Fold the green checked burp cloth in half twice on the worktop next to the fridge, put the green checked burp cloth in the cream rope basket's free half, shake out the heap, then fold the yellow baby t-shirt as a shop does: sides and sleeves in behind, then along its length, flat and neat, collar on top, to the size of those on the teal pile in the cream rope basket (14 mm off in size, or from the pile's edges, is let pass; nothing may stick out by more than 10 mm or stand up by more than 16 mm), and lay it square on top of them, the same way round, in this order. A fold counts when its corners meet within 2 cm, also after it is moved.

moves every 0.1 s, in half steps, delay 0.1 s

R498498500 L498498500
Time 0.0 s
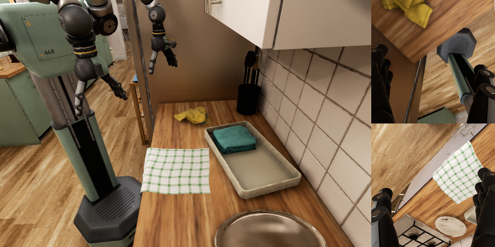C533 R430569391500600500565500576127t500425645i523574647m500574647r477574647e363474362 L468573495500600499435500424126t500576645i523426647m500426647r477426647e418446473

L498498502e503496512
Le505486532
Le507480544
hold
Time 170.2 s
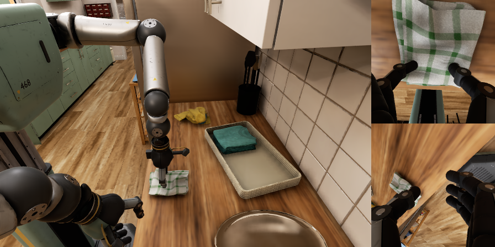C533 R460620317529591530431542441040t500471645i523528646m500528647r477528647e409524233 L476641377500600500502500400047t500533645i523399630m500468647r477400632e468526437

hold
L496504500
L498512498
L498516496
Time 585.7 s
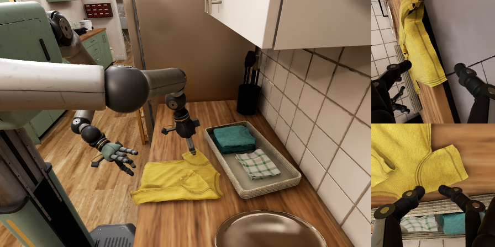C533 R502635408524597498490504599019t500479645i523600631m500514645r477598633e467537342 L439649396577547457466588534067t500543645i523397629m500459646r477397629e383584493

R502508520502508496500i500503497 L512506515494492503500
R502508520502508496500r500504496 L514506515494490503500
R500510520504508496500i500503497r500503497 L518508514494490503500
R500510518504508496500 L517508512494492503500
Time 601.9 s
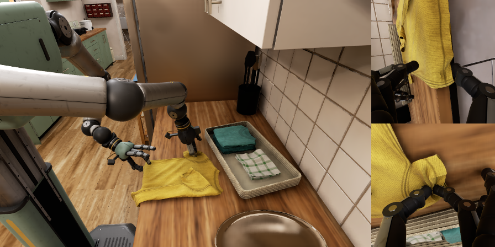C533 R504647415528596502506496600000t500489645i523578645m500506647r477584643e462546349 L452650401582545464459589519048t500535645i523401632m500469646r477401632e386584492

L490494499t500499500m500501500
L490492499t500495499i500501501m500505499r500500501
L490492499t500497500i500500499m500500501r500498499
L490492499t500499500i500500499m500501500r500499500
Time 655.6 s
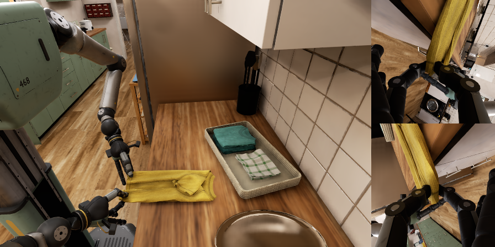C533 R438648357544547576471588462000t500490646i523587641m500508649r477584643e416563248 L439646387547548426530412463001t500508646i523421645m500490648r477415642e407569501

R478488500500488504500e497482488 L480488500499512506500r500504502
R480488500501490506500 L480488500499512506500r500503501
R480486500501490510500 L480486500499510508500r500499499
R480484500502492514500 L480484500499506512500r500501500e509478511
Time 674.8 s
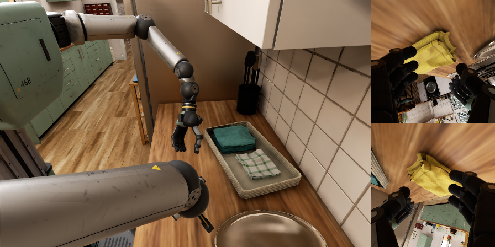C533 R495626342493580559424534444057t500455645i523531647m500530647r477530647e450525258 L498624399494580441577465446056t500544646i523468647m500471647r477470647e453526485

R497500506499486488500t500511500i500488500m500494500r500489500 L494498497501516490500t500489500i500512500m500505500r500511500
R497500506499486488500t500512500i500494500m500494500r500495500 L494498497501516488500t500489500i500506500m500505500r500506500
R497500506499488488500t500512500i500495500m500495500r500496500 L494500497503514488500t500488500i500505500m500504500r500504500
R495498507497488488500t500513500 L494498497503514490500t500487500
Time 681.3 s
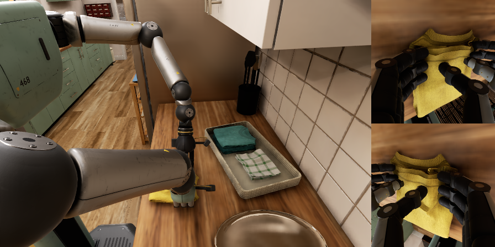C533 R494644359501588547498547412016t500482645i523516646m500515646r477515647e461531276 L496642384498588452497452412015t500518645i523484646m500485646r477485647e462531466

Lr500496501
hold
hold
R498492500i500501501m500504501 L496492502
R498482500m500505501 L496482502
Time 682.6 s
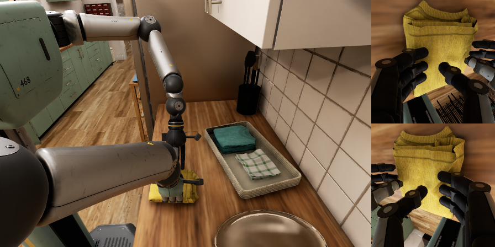C533 R484637359501588547498547412017t500482645i523516646m500517647r477516647e458527270 L486636384498588452497452412016t500518645i523484647m500484646r477483647e460526472

R478514500 L476512501
R488520501 L488520501
R496520500 L494522501
R498518500 L498520500
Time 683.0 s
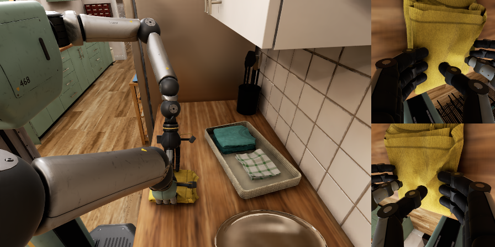C533 R480641359501588547498547412017t500482645i523516646m500517647r477516647e457529269 L482639385498588453497452412016t500518645i523484647m500484646r477484647e459529474

R498516502 L498514500
R498512500 L496510500
R498508500 L498508500
R498504500 L498506500
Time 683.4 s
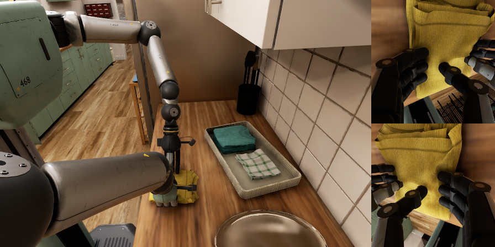C533 R480644359501588547498547412016t500482645i523515646m500516647r477515647e458532270 L482642385498588452497452412015t500518645i523485647m500485646r477485646e459531473

R498504500i500501501r500501500 Li500499500m500499501
Lm500498501
hold
Ri500502501 Li500498501m500497501r500498501
hold
Ri500503501r500503501 Li500497501
Rm500502501 Lm500496501
R498498500 L498498500r500497501
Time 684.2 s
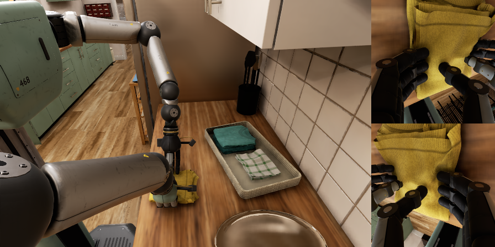C533 R480644359501588547498547412016t500482645i523515646m500515646r477515646e458532270 L482642385498588452497452412015t500518645i523485646m500485646r477485646e459531472

R498488500i500504502r500503501 L498490500
R496480500 L498480502
R494474501i500503501m500502500 L496474500i500498501m500497501
R488472501i500500499m500500499r500499500 L488472501i500500501m500500501r500500499
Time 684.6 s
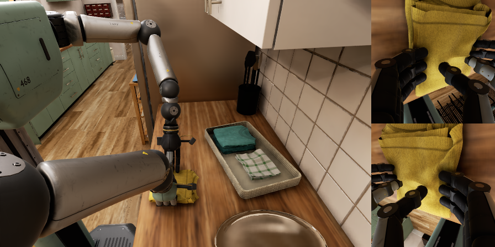C533 R480642359501588547498547412017t500482645i523518648m500516647r477517647e458531269 L482640385498588453497452412018t500518645i523483647m500482647r477483647e459530473

R480476502i500498499 L480476502i500501500m500502500r500501500
R470484501m500499500 L470482501
R462492502e498494496 L460492500r500501500e499492506
R458498503 L458498503e497498506
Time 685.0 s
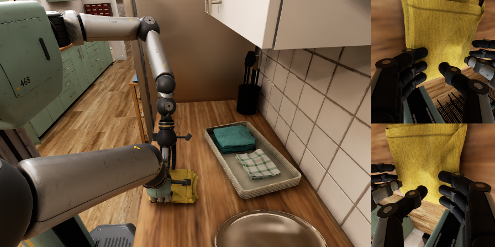C533 R475638359501588547498547412017t500482645i523517647m500516646r477516647e456528267 L477635385498588452497452412017t500518645i523483647m500483647r477483647e458527476

R464502502 L464502502
R472508501 L474508501
R484516500e496520498 L482516500
R490520501e496526500 L490520501e496526500
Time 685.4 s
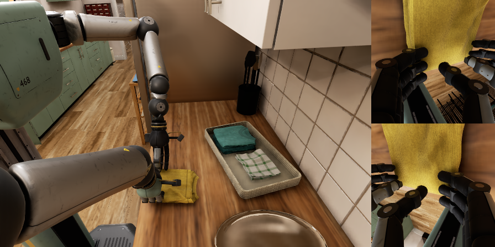C533 R468639360501588547498547412017t500482645i523516647m500516647r477516647e455529266 L471637385498588452497452412016t500518645i523483647m500484647r477484647e457527478

R496522500e496528500 L496522500e492532503
R498518500e496524502 L498518500e494528503
R498514500 L498514500
R498510500 L498510500
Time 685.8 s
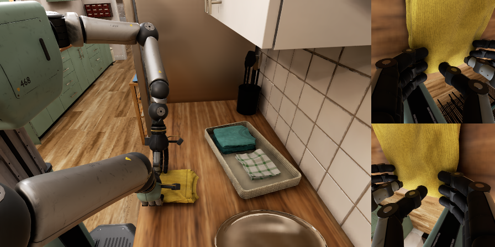C533 R468643360501588547498547412017t500482645i523516647m500516647r477516647e454534266 L470641385498588452497452412016t500518645i523484647m500484647r477484647e456533478

R498508500 L498506500
L498504502
Ri500501500 L498504502i500499500m500499500
R498502500i500502500r500501500
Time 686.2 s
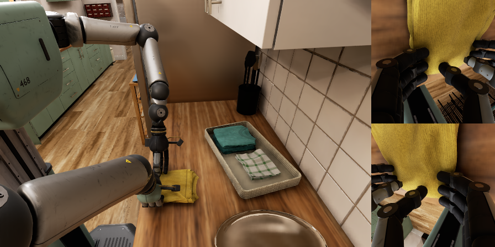C533 R468644360501588547498547412016t500482645i523515646m500515646r477515647e454535266 L470642385498588452497452412015t500518645i523485646m500485647r477485646e456534478

Rm500502500 L498502500
Li500497501m500498500
Ri500503501 Lm500497500
Lm500497501r500498501
Rm500502501 Li500496501m500497501
hold
Ri500503502m500503501r500502500 Lm500497501
R498502502i500504502m500503501 L498502502i500496502
R499502506 L497502506
R497500510 L497502512m500497502
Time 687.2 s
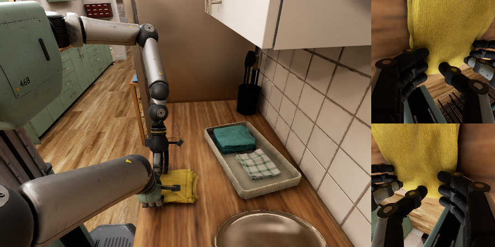C533 R468644360501588547498547412016t500482645i523515647m500516646r477516646e454535266 L470643385498588452497452412015t500518645i523485646m500485646r477484647e456534478

R496500517m500502501 L498504518
R494498523 L497506525
R495496527 L495508529500502500500i500495502r500498500
R493496529500502500500m500501501r500500501 L495508531i500494502m500495501
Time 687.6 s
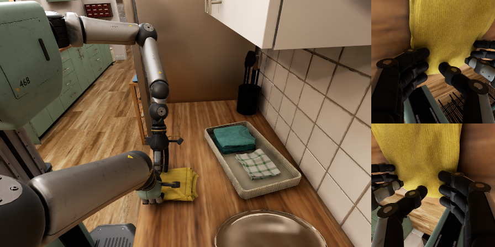C533 R468644363501588547498547412018t500482645i523517647m500517647r477517646e456536268 L470643389498588452496452412014t500518645i523486646m500486646r477485647e454534480

R493494531 L494510533
R491494531i500501500r500499500 L494512533i500492502
R491494529500502500500 L492512533502502502500m500493502
R493494527 L492512533i500490503m500492503r500496501
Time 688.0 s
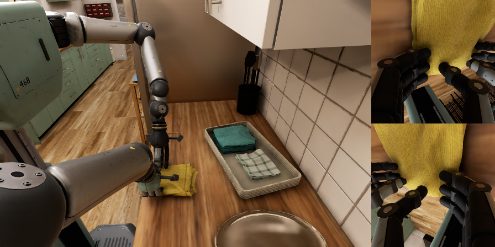C533 R467643369502588547497547412018t500482645i523518647m500518647r477517647e458537272 L470643394498588452495452412013t500518645i523488645m500487645r477486646e452533484

R493494527i500499500m500499500 L490512533i500489504m500491504r500495502
R493494527i500498499m500498499 L490514533500502502500i500488504m500490504
R491494529500502500500 L488516536i500487504m500488504r500494503
R491494527 L488516536i500486504r500493503
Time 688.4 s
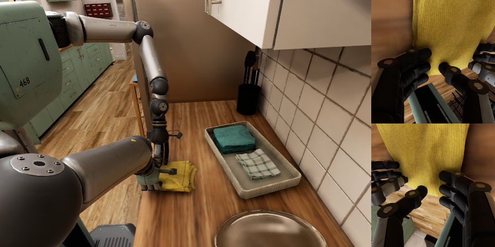C533 R465642375502588547497547412017t500482645i523517647m500517647r477516647e460538276 L469644400497588452494452413011t500518645i523489645m500489645r477487645e449533488

R491496527 L486516536502500502500i500484505m500486504
R491500529500502500500 L484516536502502502500i500483505m500485504r500491503
R489500529 L484518536i500482505m500484504
R487500530 L482518536i500482505m500483504r500490503
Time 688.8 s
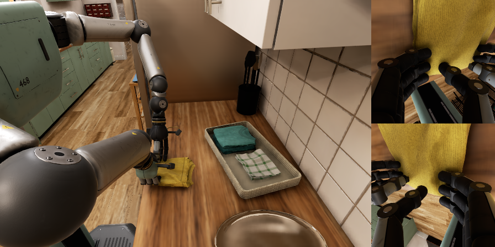C533 R463642381503588547495547412017t500482645i523516646m500516647r477516647e462539281 L467644405497588452493452413012t500518645i523488645m500488645r477487646e446532492

R485500530 L478518537i500481505m500482504
R483502528500502500500 L476520537502502504500i500480505r500489503
R481502526 L474520535i500479505m500481505r500489503
R480502524500502500500 L473520533i500478505m500481505r500488503
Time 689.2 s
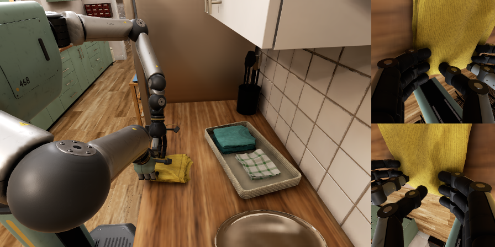C533 R460642387503588547494547412017t500482645i523516646m500516647r477516647e464541286 L465644411497587452492452413013t500518645i523488645m500487645r477487646e442531496

R480500522 L473518531i500478505m500480505
R480496518 L471518529502500504500i500478505m500480505r500488503
R479496514500502500500 L471518527502502504500i500478505m500480505r500488503
R479496512 L470518523i500478505m500480505
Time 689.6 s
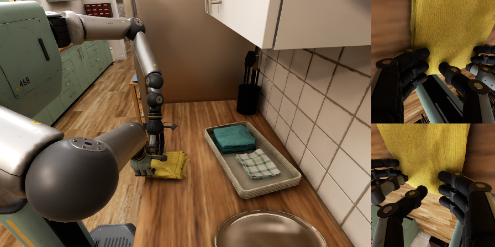C533 R456642391503588547494547412017t500482645i523516646m500516647r477516647e465543290 L462643415497588452491452413015t500518645i523485646m500485646r477484646e438530500

R481498510 L470518521i500478505r500489503
R483498508 L470516519502500504500
R485500506 L472516517
R489502505 L477514515m500482504r500492503
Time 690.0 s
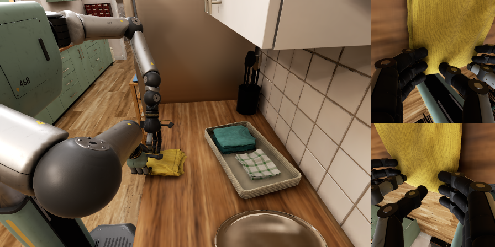C533 R453642393504588547493547412017t500482645i523516646m500516647r477516647e465545292 L458643418497588452490452413017t500518645i523483647m500483647r477482647e435529502

R490502505500502500500 L481514512
L485514508i500482504r500494502
L487516507m500485504r500495502
Li500484504r500496501
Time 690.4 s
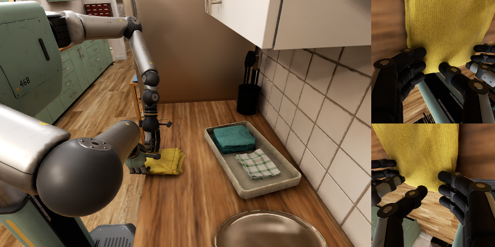C533 R451642394504588547492547412017t500482645i523516646m500516647r477516647e465546293 L457642419496588452490452413019t500518645i523481648m500481648r477480648e434529504

Lm500487503r500497501
Li500485503r500498500
Li500486503m500488503
R498500500 L489516505r500499500
R498504500 L489514505i500487503m500488503
R498508500 L489512505m500489503r500499500e494514503
R500508500 L489510505500500504500i500488503r500500501e492518503
R498506500 Lm500490502r500501500e496514500
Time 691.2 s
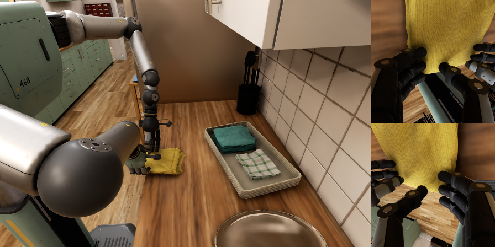C533 R451643394504588547492547412017t500482645i523516646m500516646r477516647e465546293 L456642419496588453490452413018t500518645i523481647m500482648r477481647e433529504

L490510503i500489503e496514500
R496500498 L488510501m500491502e494518501
R492500499 L484510502i500490503r500501500e494516501
R490500499m500501500 L482510502m500492502e494516501
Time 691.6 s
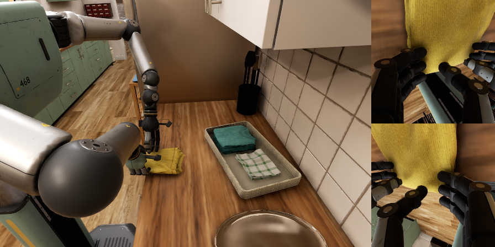C533 R451644394504588547492547412016t500482645i523516646m500516646r477516647e464547293 L456642419496588452490452413019t500518645i523481647m500481648r477483647e431532505

R488500499i500501501 L482510502i500491503m500493502
R488500497 L482510502i500491502r500501499
L484510500i500492502m500494502
R494500499
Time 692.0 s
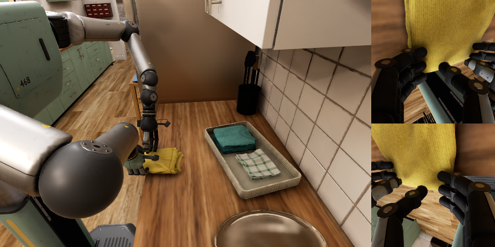C533 R449644394504588547492547412017t500482645i523516646m500516646r477516647e464547293 L454643420496588453490452413018t500518645i523482647m500482647r477484647e429533506

Lm500494501
L490508499i500492502
Lm500494501
Li500492502
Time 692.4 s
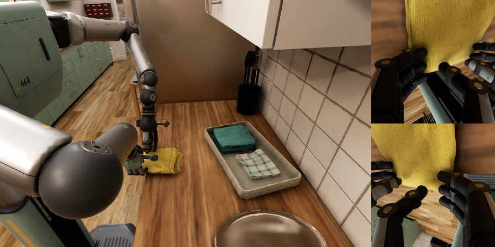C533 R449644394504588547492547412017t500482645i523515647m500516646r477516647e464548293 L454643420496588453490452413017t500518645i523483647m500483647r477484646e429533507

Ri500502501 Lm500495502
Li500493503
R500500498
R500500496 Lm500496502
Li500493502
Ri500502500
hold
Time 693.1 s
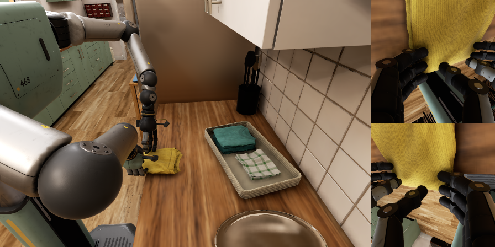C533 R449644394504588547492547412017t500482645i523516646m500516646r477516647e464547293 L453643420496588453491452413016t500518645i523484647m500484647r477484646e429533507

hold
L494504499
R500496498 L494500499m500496501
R498488498 L494494499
R498484498 L494486501
R498480498 L496478500
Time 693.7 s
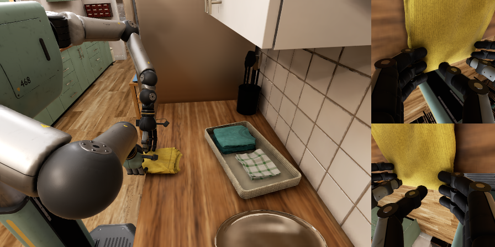C533 R449642394504588547492547412017t500482645i523517647m500516646r477516647e464547292 L453642420495588453491452413018t500518645i523481648m500482647r477484646e428533507

R498474496i500499500 L498472500i500497501m500500499
R498472496 L498470500i500501500m500503499
R499474494 L498472500t500501500i500504498m500502499r500499500
R499476492 L498478498500498500500t500504500i500502498m500498499r500495500
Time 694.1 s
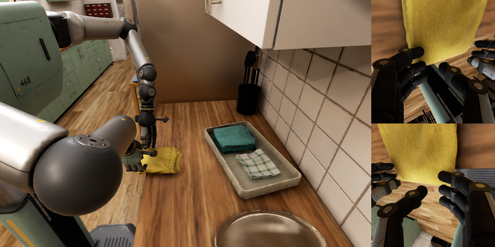C533 R449637393504588547492547412017t500482645i523516647m500516646r477516647e465544292 L453636421495588453491452413018t500518645i523478649m500482647r477484646e427530508

R499478492500502502500 L498486498498496500500t500508500i500497498m500494500r500492500
R499482488501508506500 L496494498496486498500t500511500i500492499m500490500r500489500
R502482484503514510500 L490498497494476497500t500512500i500489500m500489500r500488500
R506482477505518511500 L484500498492472497500t500512500i500488500m500488500r500488500
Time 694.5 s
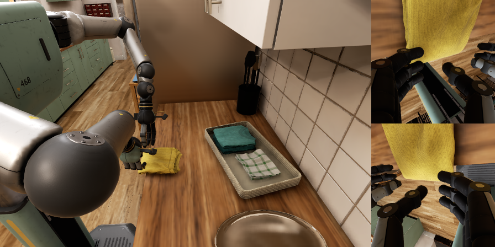C533 R449633391503588548487548413017t500482645i523516647m500516646r477516647e465541289 L452634421499587451497451413032t500525645i523476646m500476647r477476646e423529510

R507484471505518511500 L479500496490470497500t500513500i500488500m500488500r500488500
R510484465505518511500 L475502493492470497500t500512500i500489500m500489500r500489500
R514486460503518514500 L473502493492472497500
R517486456503518514500 L473502493489472495500
